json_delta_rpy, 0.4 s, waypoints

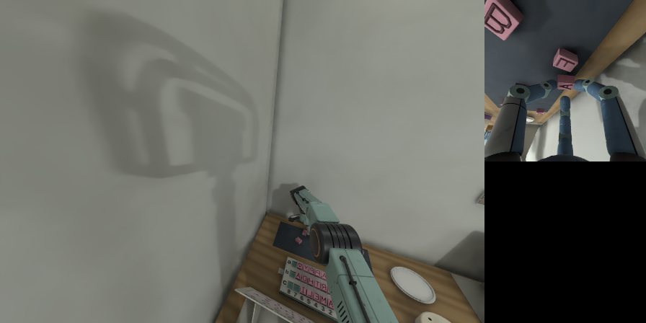R 653 -225 35, -6 -43 -90, 79 -57 22, 26, tips 0 -22 146, 19 12 147, -16 9 145. Base. Camera 65 203 742, 90 -7 -44, -7 -100 0

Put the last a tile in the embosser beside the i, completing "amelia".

{"arm": {"position": {"x": -8.9, "y": 6.2, "z": 30.9}, "rotation": {"roll": 0.0, "pitch": -0.1, "yaw": -5.7}, "grip": 0.08, "thumb": {"thumb_x": 0.0, "thumb_y": 2.5, "thumb_z": -0.8}, "index": {"index_x": -3.0, "index_y": -4.0, "index_z": -2.0}, "middle": {"middle_x": 0.1, "middle_y": -0.2, "middle_z": 0.0}}}
